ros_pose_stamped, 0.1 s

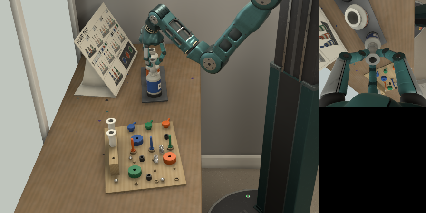R 287 -428 166, 0 0 -100, -6 100 0, 18, tips 0 -17 152, 15 9 151, -15 9 151. Base. Camera 1084 1072 1094, -40 -73 -56, -86 51 -5
pose: {position: {x: 0.2869, y: -0.4283, z: 0.1662}, orientation: {x: -0.029, y: 1.000, z: 0.001, w: 0.002}}
gripper: {position: 0.0178}
thumb: {thumb_x: 0.0000, thumb_y: -0.0172, thumb_z: 0.1515}
index: {index_x: 0.0149, index_y: 0.0086, index_z: 0.1514}
middle: {middle_x: -0.0149, middle_y: 0.0086, middle_z: 0.1514}
base: {forward: 0.0000, left: 0.0000, turn_left: 0.000}

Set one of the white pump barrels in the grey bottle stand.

pose: {position: {x: 0.2869, y: -0.4285, z: 0.1531}, orientation: {x: -0.029, y: 1.000, z: 0.000, w: 0.002}}
gripper: {position: 0.0029}
thumb: {thumb_x: 0.0000, thumb_y: -0.0058, thumb_z: 0.1465}
index: {index_x: 0.0008, index_y: -0.0003, index_z: 0.1437}
middle: {middle_x: -0.0008, middle_y: -0.0003, middle_z: 0.1437}
